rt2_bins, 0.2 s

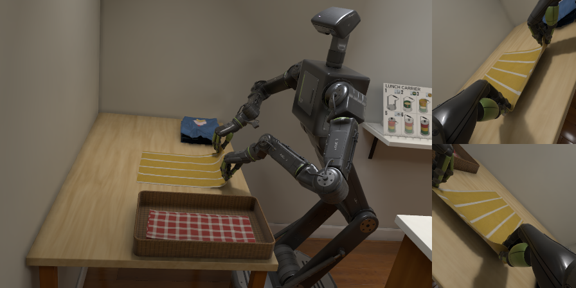R 386 -149 52, 14 3 -99, 96 26 14, 0, tips 13 42 125, 18 55 126, 1 50 126, -12 47 122, -27 49 109. L 378 99 52, 13 -8 -99, -86 48 -15, 0, tips 12 -48 124, 22 -52 126, 3 -54 128, -12 -47 122, -28 -49 110. Base. Camera 668 1410 722, -15 -91 -38, -98 11 13

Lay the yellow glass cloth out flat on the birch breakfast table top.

0 122 128 125 128 129 128 255 128 128 128 128 128 128 128 128 128 128 128 128 128 128 128 122 128 125 128 129 128 255 128 128 128 128 128 128 128 128 128 128 128 128 128 128 128 128 128 128
